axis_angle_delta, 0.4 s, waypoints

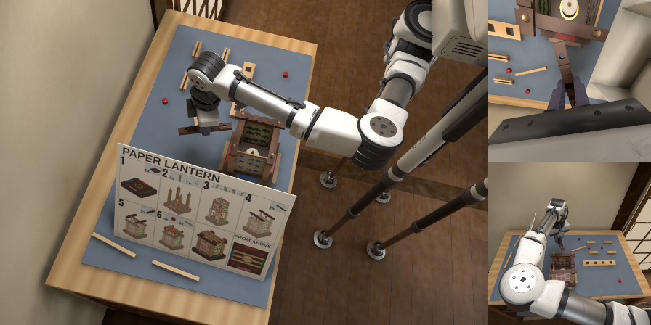R 701 259 999, 1 0 -100, -39 92 0, 17. Base. Camera 575 753 1852, 1 -44 -90, -97 -21 10

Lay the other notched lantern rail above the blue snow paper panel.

position: -9.4 1.8 2.5; rotation: -0.01 0.04 -1.00 15.8; gripper: 0.0
base: -0.1 0.0 0.0
